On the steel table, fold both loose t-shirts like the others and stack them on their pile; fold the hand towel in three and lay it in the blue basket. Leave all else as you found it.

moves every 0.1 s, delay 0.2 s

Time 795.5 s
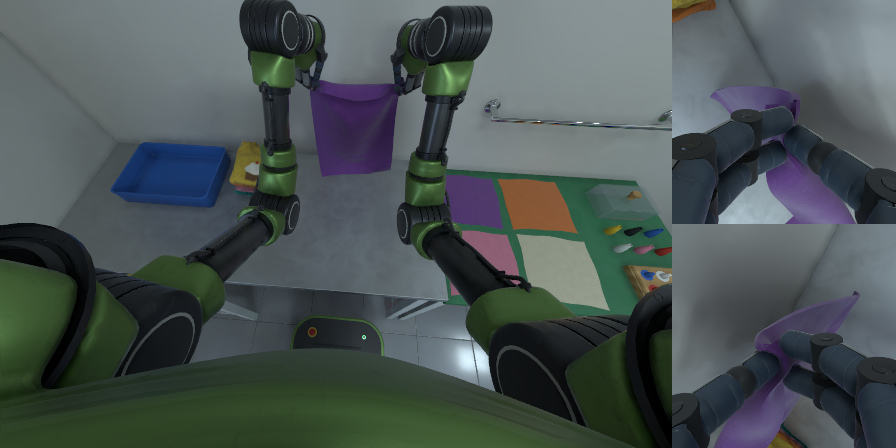C561 R539591399504588547545540420000t500488646i512506647m488506646e546622314 L483591405504588547561461569000t500509645i512497647m488496647e459622323 E505562

hold
hold
hold
R500499498
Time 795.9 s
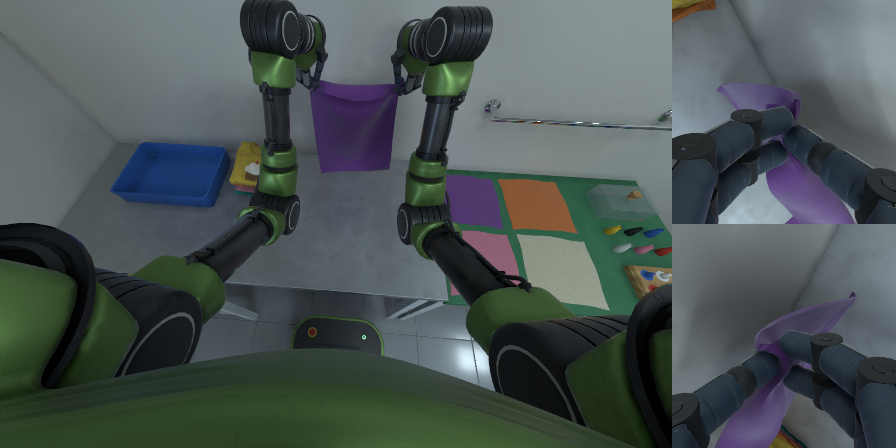C561 R539591399504588547545540420000t500488646i512506647m488506646e547622313 L484591405504588547561461569000t500509645i512497647m488496647e459622323 E505562

hold
hold
hold
hold
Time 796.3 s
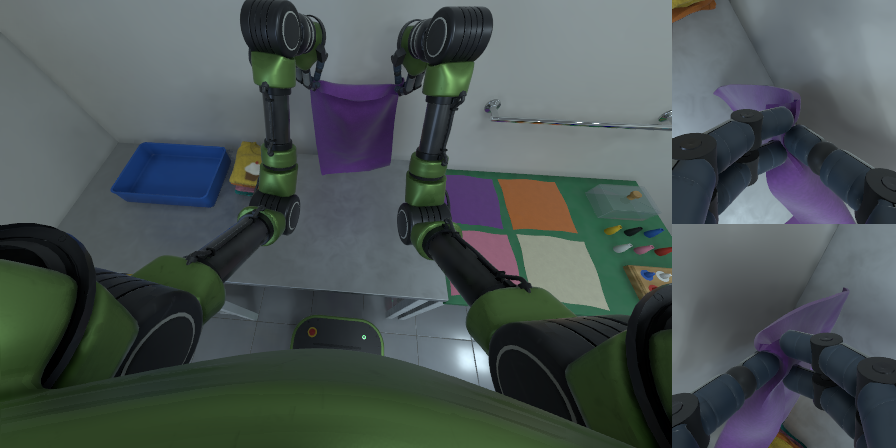C561 R539591399504588547545540420000t500488646i512506647m488506646e547622313 L484591405504588547561461569000t500509645i512497647m488496647e459622323 E505562

hold
hold
hold
hold
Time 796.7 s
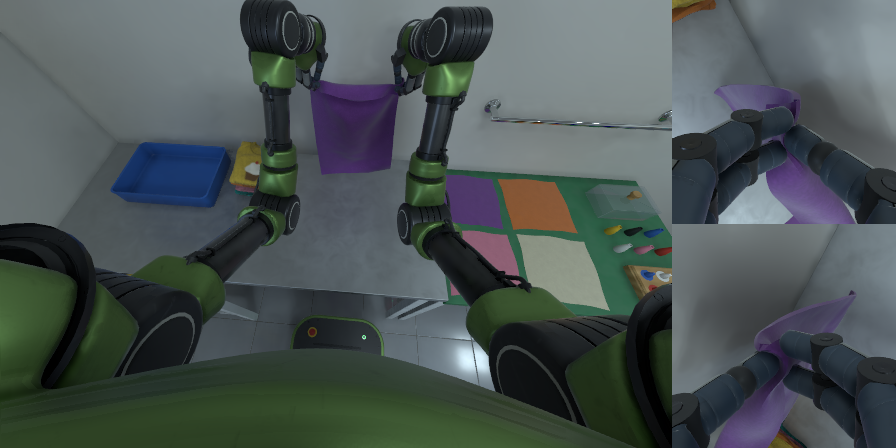C561 R539591399504588547545540420000t500488646i512506647m488506646e547622313 L484591405504588547561461569000t500509645i512497647m488496647e459622323 E505562

hold
hold
hold
hold
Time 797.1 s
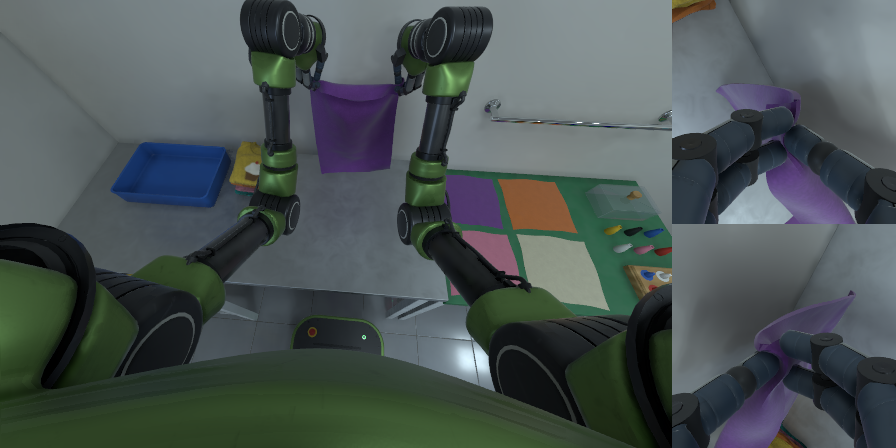C561 R539591399504588547545540420000t500488646i512506647m488506646e547622313 L484591405504588547561461569000t500509645i512497647m488496647e459622323 E505562

hold
hold
hold
hold
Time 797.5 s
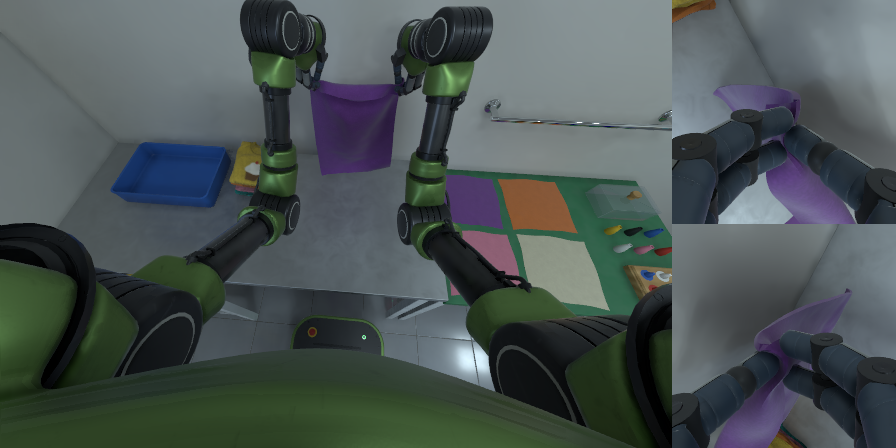C561 R539591399504588547545540420000t500488646i512506647m488506646e547622313 L484591405504588547561461569000t500509645i512497647m488496647e459622323 E505562

hold
hold
hold
R500499500 L500500500
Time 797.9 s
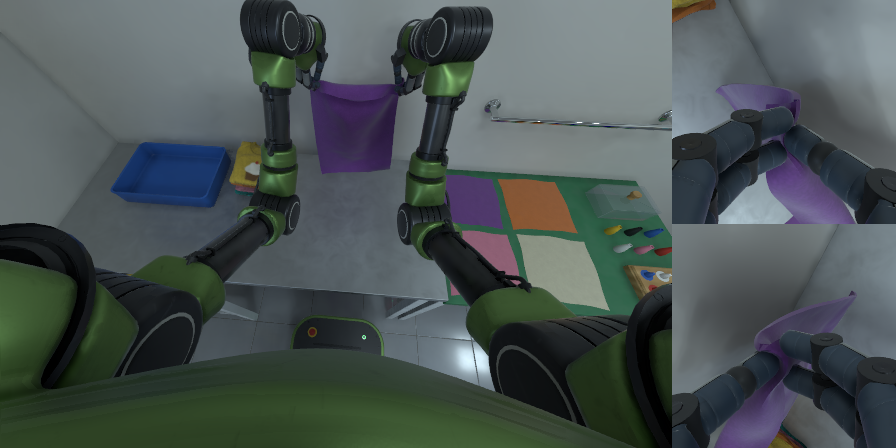C561 R539591399504588547545540420000t500488646i512506647m488506646e547622313 L484591405504588547561461569000t500509645i512497647m488496647e459622323 E505562

R500500501 L500500501
R500501503 L500500503
R500502505 L500500505
R500503508 L499500508
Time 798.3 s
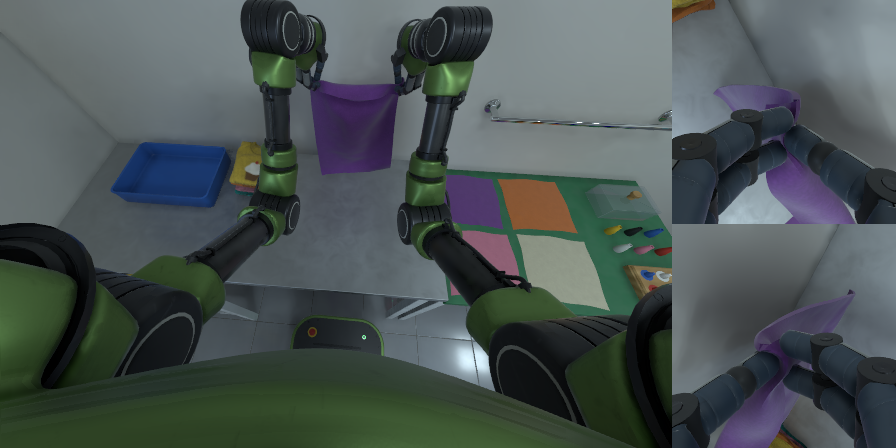C561 R539592400504588547545540420000t500488646i512506647m488506646e547622314 L484591406504588546561461569000t500509645i512497647m488496647e459622323 E505562

R500504510 L499501510
R500505511 L499502512
R500507512 L499503513
R500508512 L498505513
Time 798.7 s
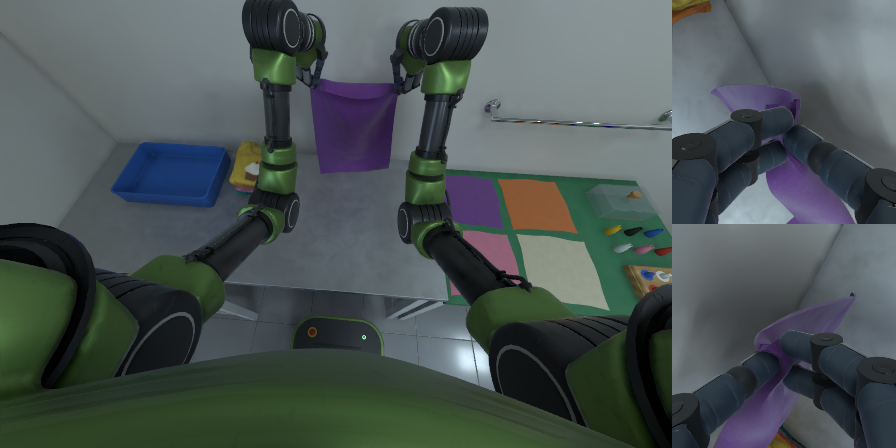C561 R539593403505588546545540420000t500488646i512506647m488506646e547621314 L484592409504588546561461569000t500509645i512497646m488496647e459621324 E505562

R500510512 L498506512501500499500
R500511510 L498508509
R500513507 L499509506
R500515502 L499511502
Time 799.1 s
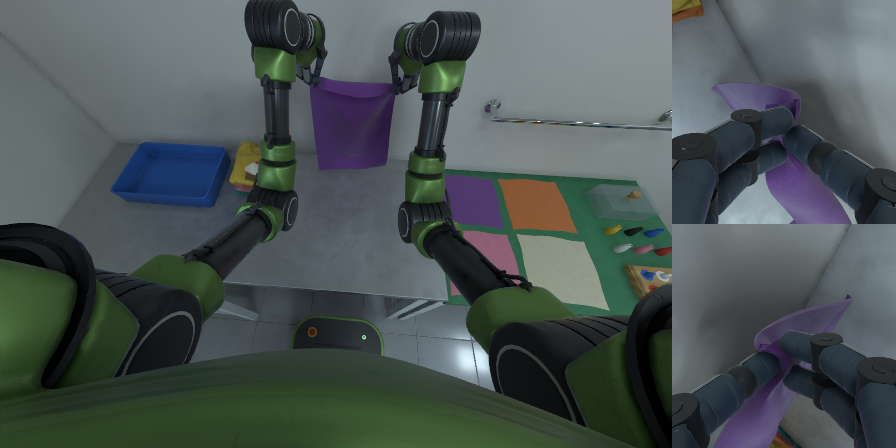C561 R540597408504589546545540420000t500488646i512506647m488506646e547621314 L483594414505588547560460569000t500509645i512497646m488496647e458621325 E505562

R499517497 L499513497
R499518491 L499517491
R499518486 L499519486
R498518481 L499519481499500500500
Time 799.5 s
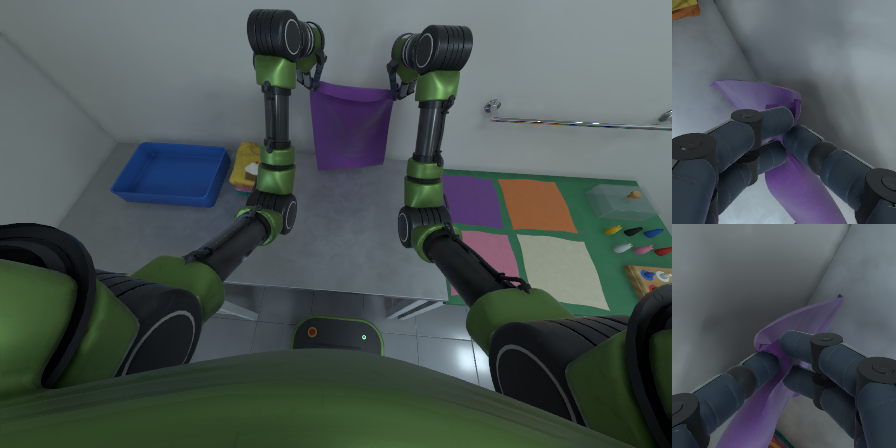C561 R539602408504588546545540420000t500488646i512506647m488506646e547625311 L483599414505588547560460569000t500509645i512497646m488496647e457624322 E505562

R498518477499500500500 L498518477
R498517472498500500500 L498517472498500501500
R498518469497500500500 L497517469497500501500
R497519466497500500500 L497519467496500501500
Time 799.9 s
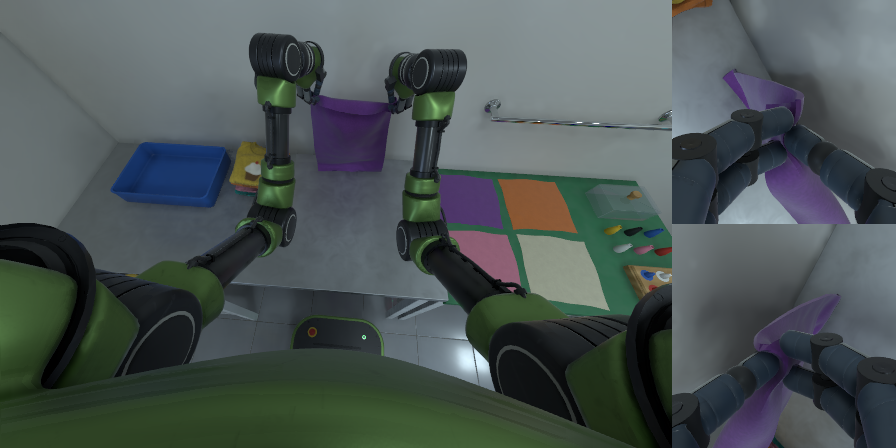C561 R539609401504589546545539420000t500488646i512506647m488506646e547631305 L482606407505589546560461569000t500509645i512497646m488496647e456630316 E505562

R497522466496500500500 L497522466496500500500
R497526465494499500500 L497527465495501500500
R498530465493499500500 L497531465493501501500
R497534465493499500500 L497534464492501501500
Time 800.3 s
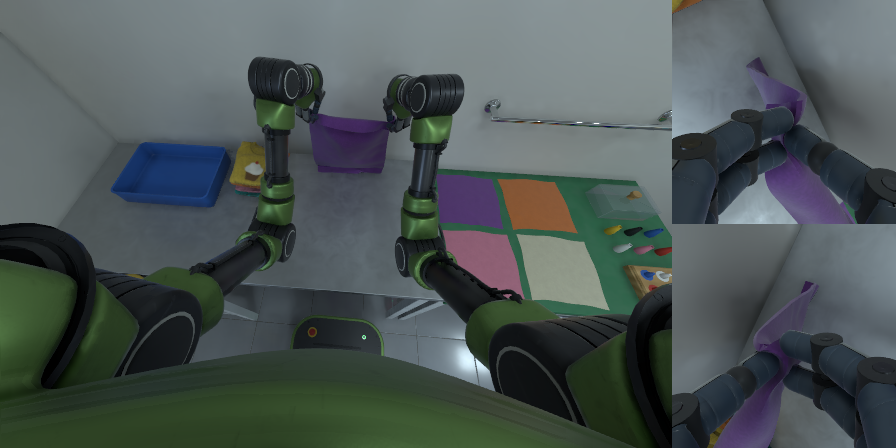C561 R538615391504590543545537418000t500488646i512506647m488506646e546637299 L481612397504590543561464571000t500509645i512497646m488496647e455635311 E505562

R497536465493499500500 L498536464492501501500
R497537464492499500500 L497537464492501501500
R497536464492499500500 L497536465492501501500
R497536464492499501500 L497535465492501501500
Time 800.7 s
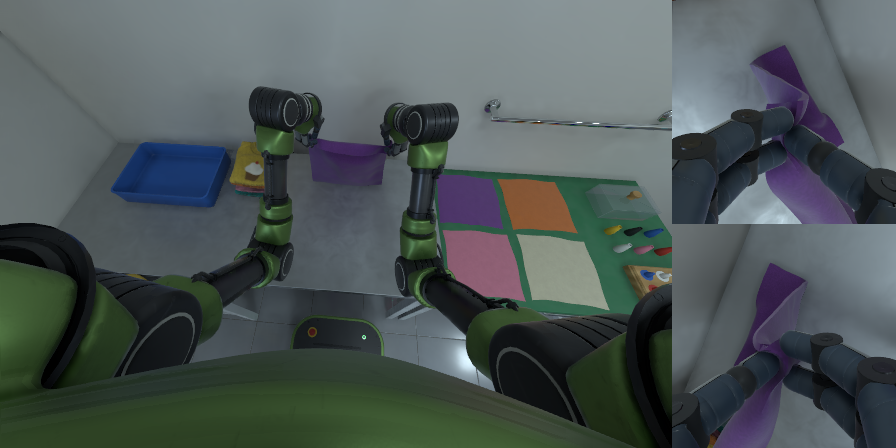C561 R536627379504593535546530416000t500489646i512506647m488506646e546644289 L480624385504594535562470573000t500509645i512497646m488496647e453643301 E505562

R497535465492499501500 L497535465492501501500
R498534466492499501500 L497535465492501501500
R498533467491499500500 L497534466492501501500
R498532468492499500500 L497532468492501501500
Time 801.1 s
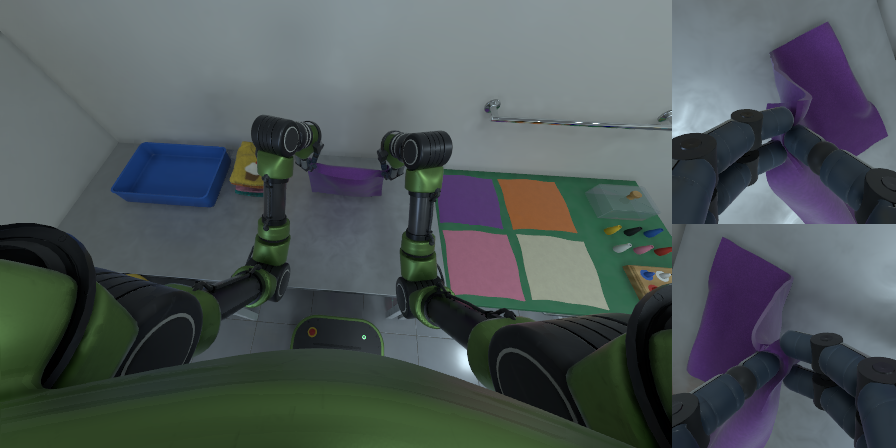C561 R535640367502596527546522414000t500489646i512506647m488506646e547650277 L479636373503596526563478574000t500509645i512497646m488496647e451649290 E505562

R497531470492499500500 L497530470492501501500
R497528472493499500500 L498527473493501501500
R498525474494499500500 L498524475494501501500
R498522477495499501500 L498522477495501501500
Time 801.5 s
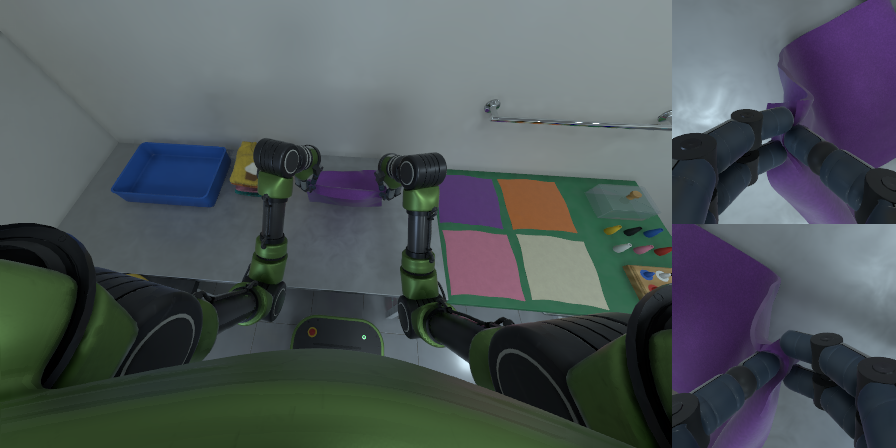C561 R534651357502598517547515413000t500489646i512506647m488506646e548653267 L477648363502598517564486575000t500509645i512497646m488496647e448653279 E505562

R499520480495499501500 L498520479495501500500
R499517483496499500500 L499517482496500500500
R499514485496500500500 L499514485496500500500
R499511488497500500500 L499511488
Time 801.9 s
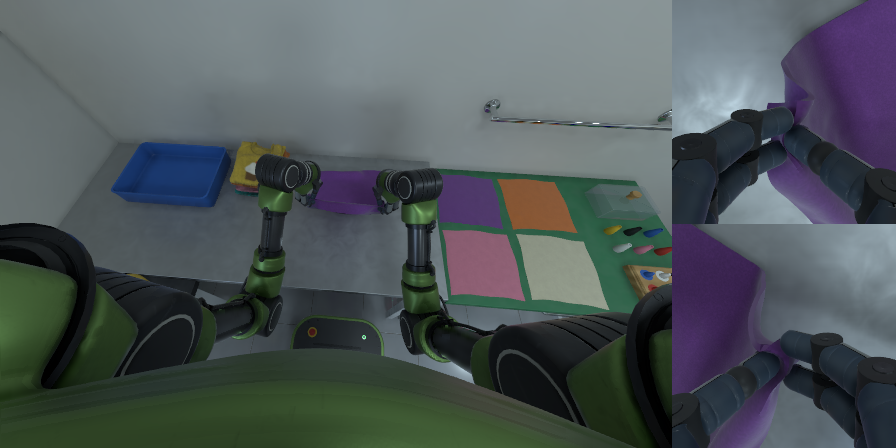C561 R533660349501599511548509413000t500489646i512506647m488506646e548656258 L477656355501599511565491575000t500509645i512497646m488496647e445655270 E505562

R499509490 L499509490497501501500
R499506492498499500500 L499506493
R499504495 L500504495
R500502497
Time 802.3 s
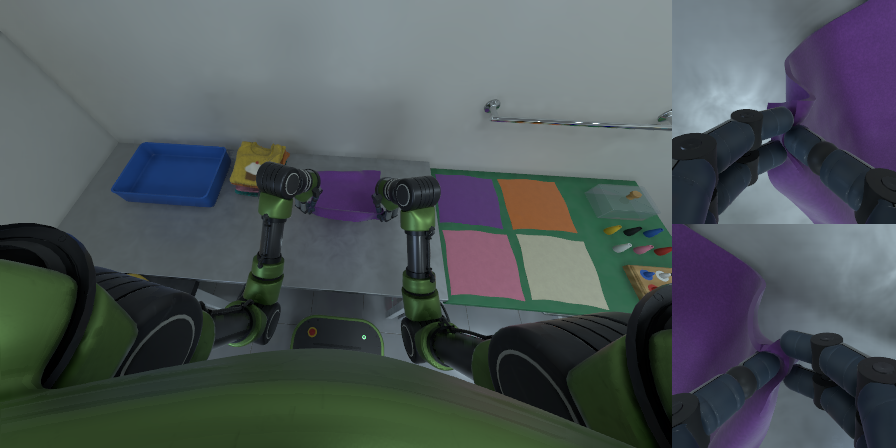C561 R533663345501600508548506413000t500489646i512506647m488506646e549656254 L476660351500600507566494575000t500509645i512497646m488496647e445656267 E505562

hold
hold
R500499499
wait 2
R500499497 L499499497
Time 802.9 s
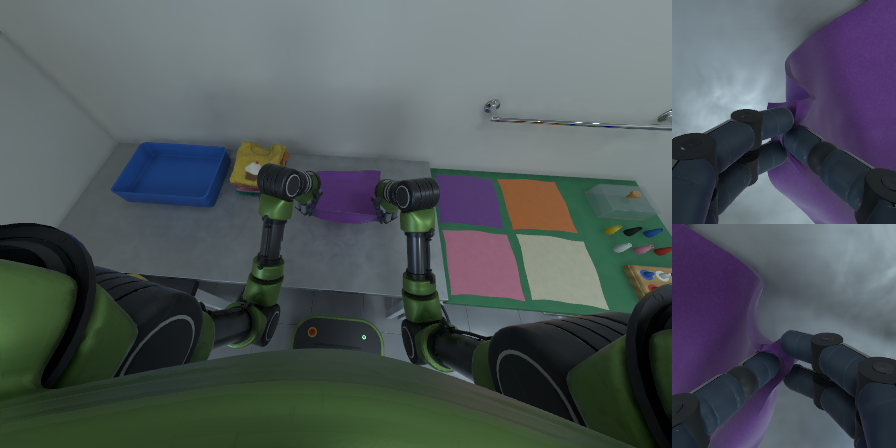C561 R533664345501600507549506413000t500489646i512506647m488506646e549656254 L476660351500600507566495575000t500509645i512497646m488496647e444656266 E505562

R499499495 L499499495
R499500491 L499500491
R498500488 L498500488500501500500
R498500485500499500500 L498500485
R498500483 L497500483
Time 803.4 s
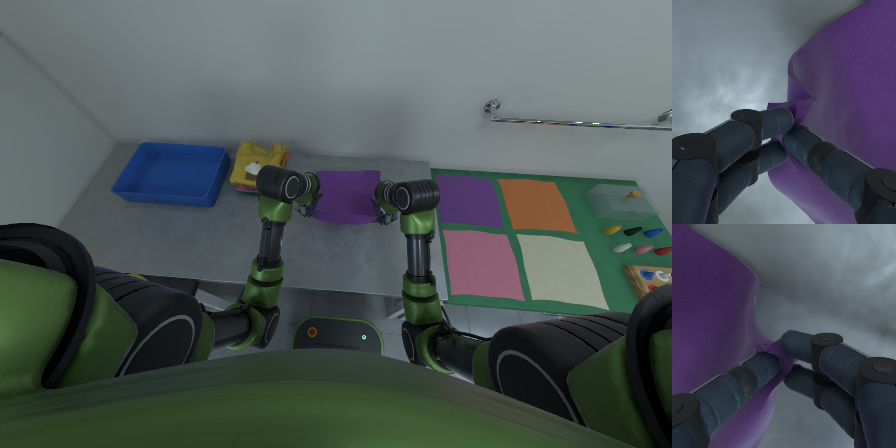C561 R532664342501600507549506413000t500489646i512506647m488506646e549656251 L476660348500600507566495575000t500509645i512497646m488496647e444656264 E505562

R498500482500498500500 L498500482500501500500
R498500482 L497500482500502500500
R498500483 L498500483
R498500485500499500500 L498500485
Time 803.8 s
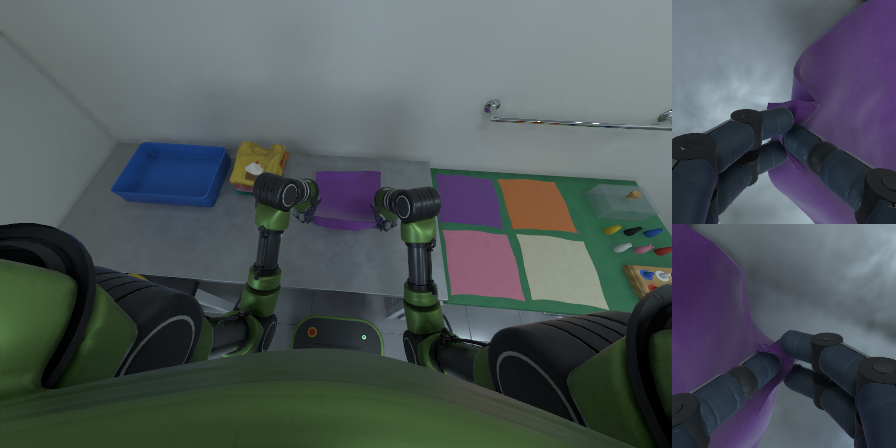C561 R532664337500600507550506414000t500489646i512506647m488506646e549657247 L475661343500600507567495574000t500509645i512497646m488496647e442657259 E505562

R498500488 L498500488
R498500491500499500500 L498500491
R499500495
L500499498500501500500
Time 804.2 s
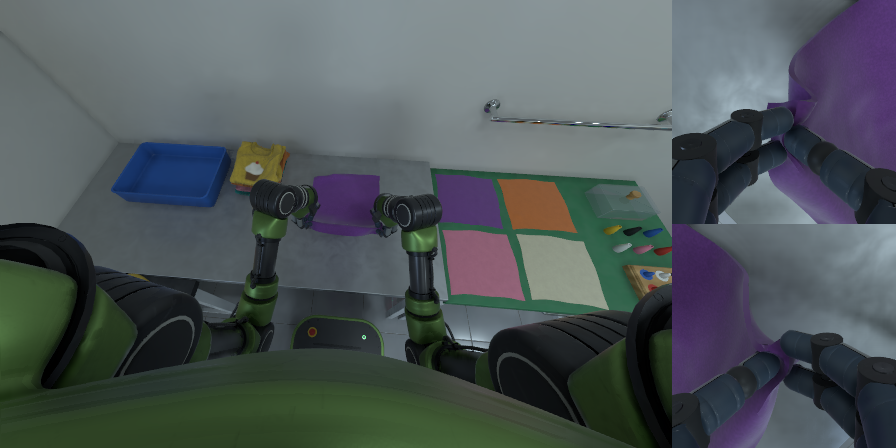C561 R531664333500600507551506414000t500489646i512506647m488506646e550657243 L474661339500600507568495573000t500509645i512497646m488496647e441657256 E505562

L500499499
hold
hold
R500500497 L500500497
